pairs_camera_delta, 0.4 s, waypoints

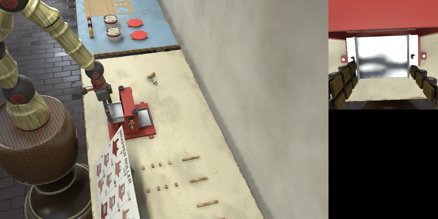R -285 5 1402, 7 65 76, 25 73 -64, 104. Base. Camera 1176, 4 -67 -74

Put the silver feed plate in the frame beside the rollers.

position x=+0 y=+0 z=+0 grip=+15 | base forward=+0 left=+0 turn_left=+0.0
